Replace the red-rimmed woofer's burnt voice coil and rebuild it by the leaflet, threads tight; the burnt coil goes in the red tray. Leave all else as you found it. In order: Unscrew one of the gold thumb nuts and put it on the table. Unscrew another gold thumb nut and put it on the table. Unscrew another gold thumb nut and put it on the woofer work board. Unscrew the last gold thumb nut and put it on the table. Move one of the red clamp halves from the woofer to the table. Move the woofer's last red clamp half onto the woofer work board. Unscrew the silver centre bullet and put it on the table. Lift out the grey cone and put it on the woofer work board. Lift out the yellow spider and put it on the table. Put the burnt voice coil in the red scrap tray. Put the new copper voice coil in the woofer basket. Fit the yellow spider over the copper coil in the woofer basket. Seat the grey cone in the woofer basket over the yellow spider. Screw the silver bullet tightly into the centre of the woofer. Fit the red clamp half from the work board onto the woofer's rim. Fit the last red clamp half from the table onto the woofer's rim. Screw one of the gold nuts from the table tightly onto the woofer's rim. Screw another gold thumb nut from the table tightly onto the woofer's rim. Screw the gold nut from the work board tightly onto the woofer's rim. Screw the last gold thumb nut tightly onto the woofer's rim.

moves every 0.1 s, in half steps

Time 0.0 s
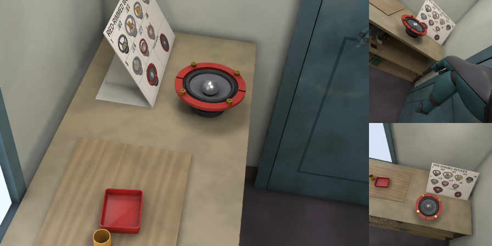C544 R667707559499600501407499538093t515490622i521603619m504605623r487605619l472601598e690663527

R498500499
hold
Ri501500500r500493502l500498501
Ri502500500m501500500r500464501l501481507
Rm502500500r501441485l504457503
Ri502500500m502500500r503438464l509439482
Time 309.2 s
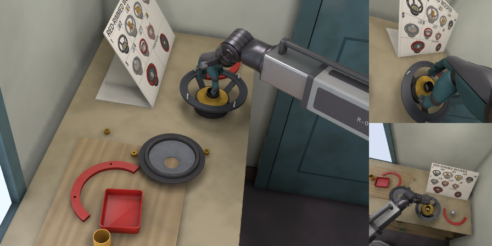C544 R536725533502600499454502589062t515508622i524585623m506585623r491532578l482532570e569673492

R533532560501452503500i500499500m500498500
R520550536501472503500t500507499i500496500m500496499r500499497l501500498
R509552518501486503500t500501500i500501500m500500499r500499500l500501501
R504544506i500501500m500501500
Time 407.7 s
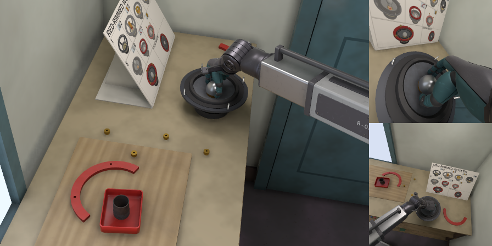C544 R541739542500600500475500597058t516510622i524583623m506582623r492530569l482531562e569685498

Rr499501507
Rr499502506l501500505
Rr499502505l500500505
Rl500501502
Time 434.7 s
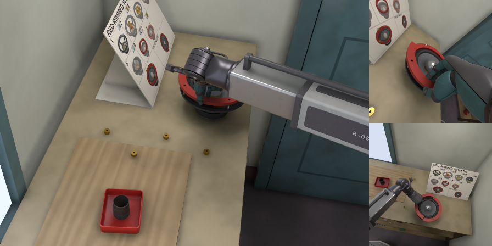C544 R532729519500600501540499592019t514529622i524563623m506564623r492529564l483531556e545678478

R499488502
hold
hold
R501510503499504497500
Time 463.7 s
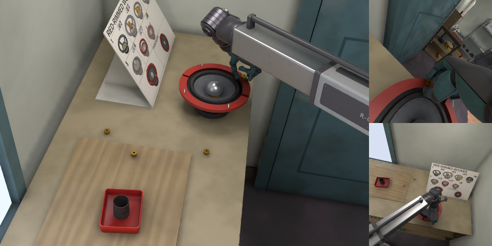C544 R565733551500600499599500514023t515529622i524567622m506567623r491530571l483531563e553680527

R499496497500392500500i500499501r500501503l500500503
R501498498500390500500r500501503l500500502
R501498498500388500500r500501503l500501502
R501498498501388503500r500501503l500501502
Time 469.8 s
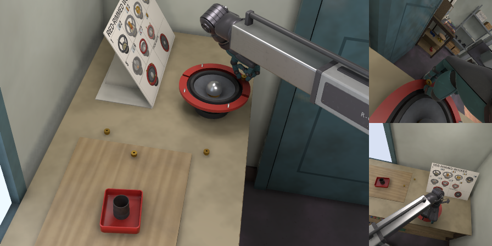C544 R565733551500600500599500486013t514534622i524562623m506562623r492529564l483531556e552681531

Rt501495500i500507500m500506500r500500503l500501504
Rm500506500r499502506l500500505
Ri500504500m500503500r499501508l500501510
R500500500500486500500i500501500l500500506
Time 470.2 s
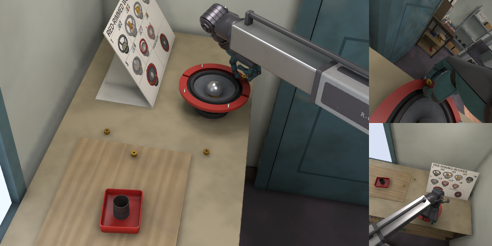C544 R565733551500600500599500486023t515529621i524568623m506567623r492529569l483531560e552681531

R500500500500446500500i500499500m500499500r499501503l500500506
R499500497499408502500r499501503l500500505
R499498497500392500500r500501503
R499496497500388500500i500499500r500501503
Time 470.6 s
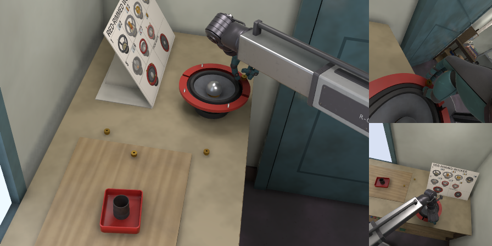C544 R565733551500600499590501543023t515529622i524567623m506567623r491531576l482531568e558680517

R501498498500390500500l500501502
R501498498502390501500r500500501
R501498498502388501500
R501498498499388502500l500501501
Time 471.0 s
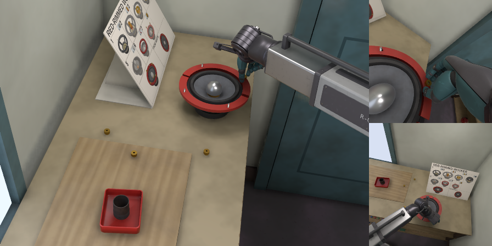C544 R565733551501600499529501596023t515529622i524566623m506567623r492531578l482532570e576679504

R500498500499390502500
R500496500501392503500
R500496500500394504500
R501498503500394504500
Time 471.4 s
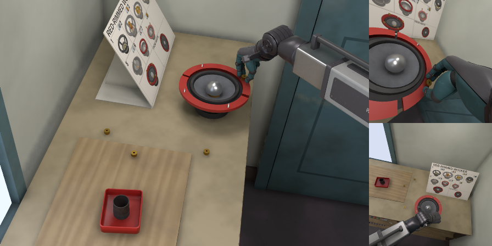C544 R566732550502600499460502591023t515529622i524566623m506567623r492531578l482532570e594679507

R500498504498392504500
R498500504498392504500
R496500503498388504500
R499500502496388503500
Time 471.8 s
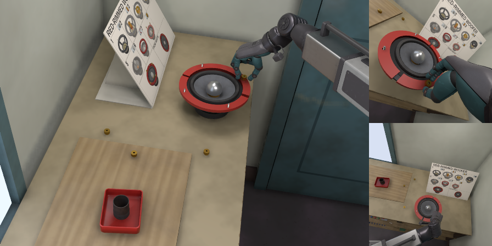C544 R566732551501600500406501534023t515529622i524566623m506567623r492531578l482532570e603679524

R499500502496388503500
R498500504497388501500
R498500504497390501500
R496500503496390500500
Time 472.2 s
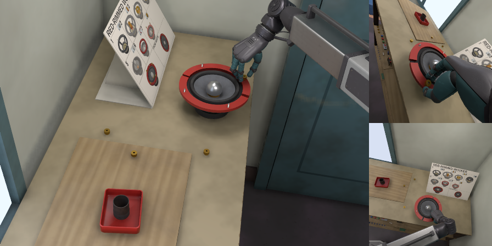C544 R566733551500600502412501453023t515529622i524566623m506567623r492531578l482532570e596680545

R496500503496388498500
R496500503496396498500
R497500501496436498500
R496500500496478498500
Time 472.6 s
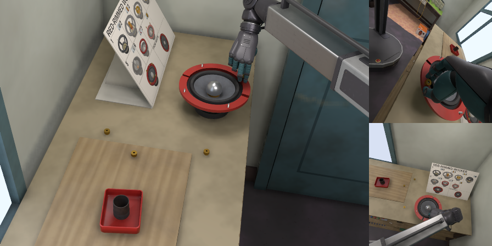C544 R566733551499600500471500404023t515529622i524566623m506567623r492531578l482532570e581680556

R498500499
hold
Rt500501500i500499500m500499500
Rt500504500i500496500m500496500
hold
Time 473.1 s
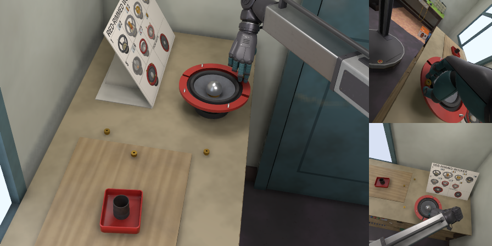C544 R566733551500600499473499404021t515530622i524565623m506566623r492531578l482532570e580681556

Rt500504500i500495499m500496500
Rt500503500i500496499m500496500
Rt500503500m500496500
Rt500502499i499501500m500499499
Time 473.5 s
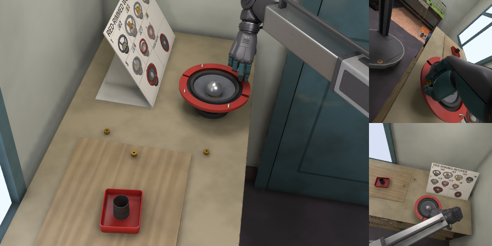C544 R566733551500600499473499404013t515533622i524561622m506561623r492531578l482532570e580681556

Rt501510496i499496499m500496498r500499497l501500498
Rt502518492i498492498m499492496r500499496l502499496
Rt502520492i498490498m499491496r500499496
R498498499500506500500i498490497m499491496r500499496l502499496
R499498497503544499500i499489497r500499496l501499496
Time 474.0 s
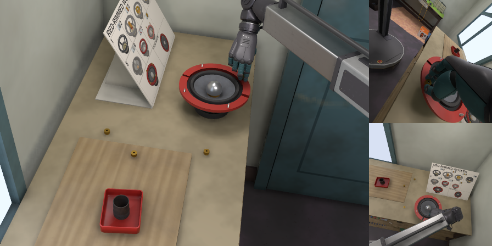C544 R566733551500600499472499404009t514536621i523561623m506559622r492530575l483531566e580681556

R499498497503586499500t503516494i499490497m500493497r500499496l501499496
R500498496502606501500t503514495i499491498m501496499r500499496l501499496
R500498496502612501500t504516494i498491498r500499496l501500496
R500498496502612501500t505519492i498490497m500494498r500499496
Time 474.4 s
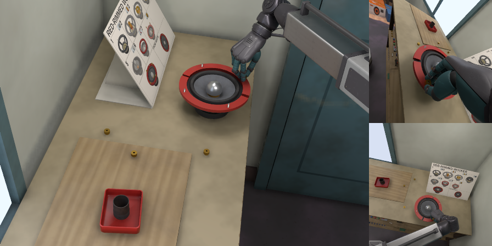C544 R566733551501600500415501447009t513535621i524559622m506558622r492529570l484530561e596680546

R499498497502614501500t505520491r500499496
R497498496502612501500t505518493i498492498r500499496l500500498
R497498496502610501500r500500496
R497498496504612502500t506519492m500492497l500501499
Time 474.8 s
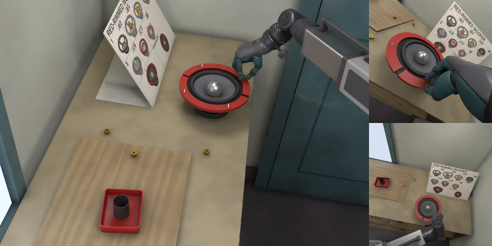C544 R566733551501600498404501528008t513536621i524559622m506558622r492528566l484530557e603679524

R496498498504612500500
R496498498503606499500t505516494i498493498m500494497r500501498
R495500497503602499500t504513495i499494499m500496498r500501498
R495500497504602497500t504511496i499495499r500501498
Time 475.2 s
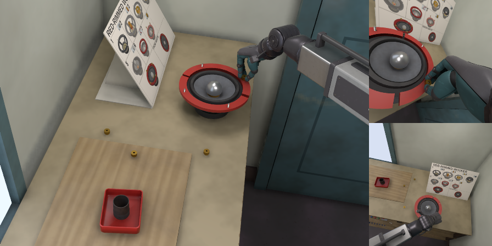C544 R566733551500600498454502589008t514536621i524559622m506559622r492529565l483531557e595679507

R496498500504604497500
R496498500504608497500
R496500500504610497500t504513495i498494498
R495500502504612497500
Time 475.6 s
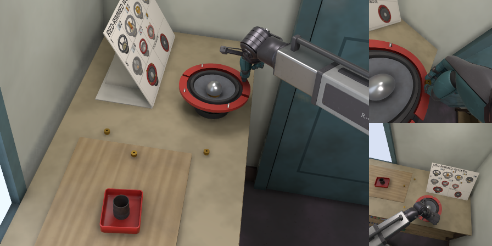C544 R566733550499600499521501598009t515536621i524560622m506559622r492529564l483531556e576680504

R495500502502610496500t504514495i498492498m500494498
R496500503501610498500t505518492i498490497m499492496
R496500503501612498500t505519492i498489497
R496500503499610497500
